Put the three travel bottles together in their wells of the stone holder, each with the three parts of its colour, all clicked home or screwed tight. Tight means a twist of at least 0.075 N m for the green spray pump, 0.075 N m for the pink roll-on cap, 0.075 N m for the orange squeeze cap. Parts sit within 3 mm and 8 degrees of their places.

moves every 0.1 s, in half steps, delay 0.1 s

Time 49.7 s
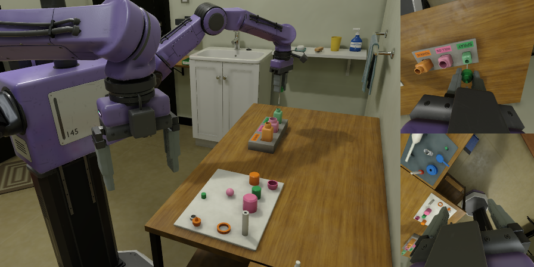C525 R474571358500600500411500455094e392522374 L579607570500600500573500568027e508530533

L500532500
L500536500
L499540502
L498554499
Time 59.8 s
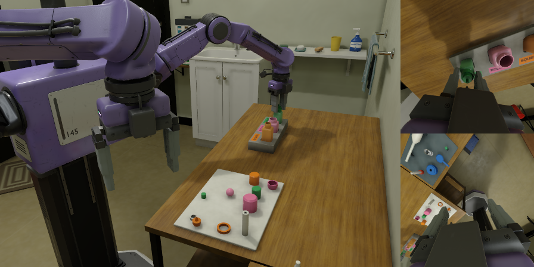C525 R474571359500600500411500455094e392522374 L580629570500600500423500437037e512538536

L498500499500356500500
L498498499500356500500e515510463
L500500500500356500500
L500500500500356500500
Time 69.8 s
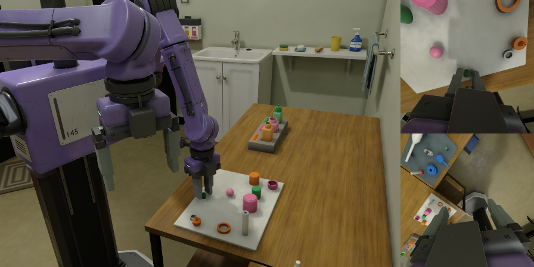C525 R474571358500600500411500455094e392522374 L497646448500600500418500443027e471515471

hold
hold
L500500500500500500473
hold
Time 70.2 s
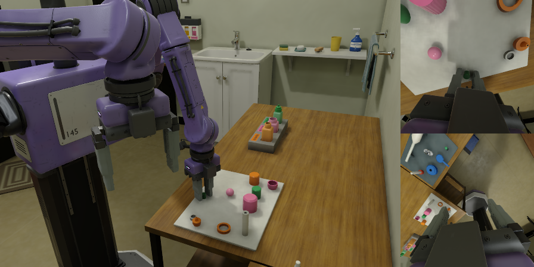C525 R474571358500600500411500455094e392522374 L497648448500600500418500443027e472516470

hold
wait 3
L501484503
L507468509
L523450535
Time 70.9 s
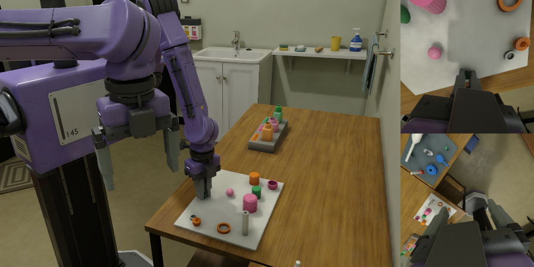C525 R474571358500600500411500455094e392522374 L497647448500600500418500443014e472516471

L545442564
L566440596500498500500
L580444615
L587452627
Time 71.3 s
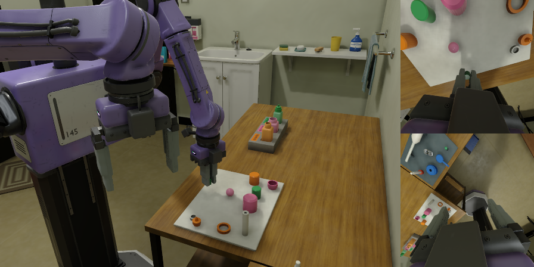C525 R474571358500600500411500455094e392522374 L503638456500600499418500443014e472509480

L589458632503498499500e526478578
L590462633503496499500e524486573
L592464634e526492569
L594466635
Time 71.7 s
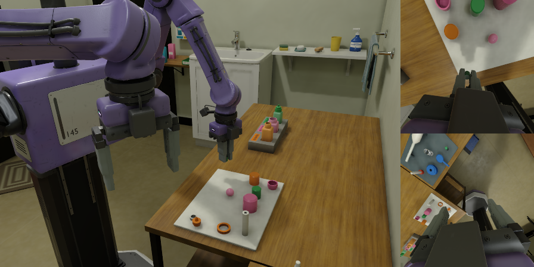C525 R474571358500600500411500455094e392522374 L520630480499600499419499442014e477505498

L594470635503498499500
L596472636
L595472638503498499500
L595472638e537518559
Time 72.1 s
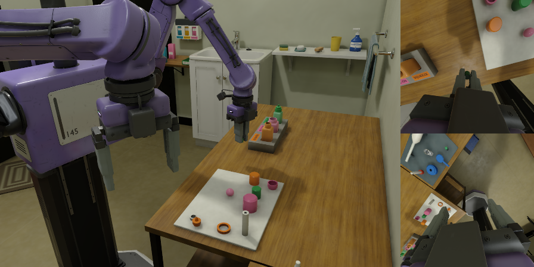C525 R474571358500600500411500455094e392522374 L533625499499600499419499441014e482505507

L595474638501496498500e541522541
L595476638e546528525
L596476636e552534531
L596476636503498499500
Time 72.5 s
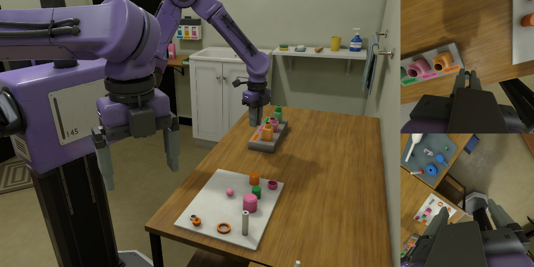C525 R474571359500600500411500455094e392522374 L548621521499600499420499440014e488508516

L597476637
L596478639
L595480638501498498500
L590482633
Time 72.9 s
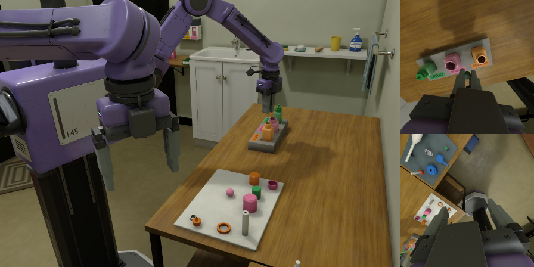C525 R474571358500600500411500455094e392522374 L564617543499600499421499439014e497516525

L585484623
L567490598504498498500
L550494569
L528498540
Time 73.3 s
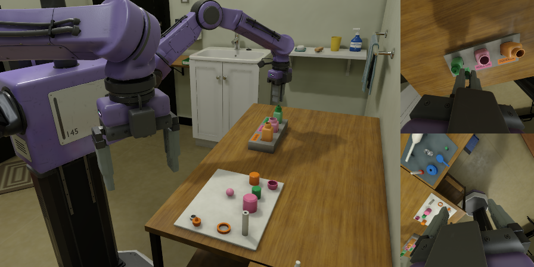C525 R474571359500600500411500455094e392522374 L577615563499600499421499438014e505528536

L513498517501498498500
L504498505
hold
hold
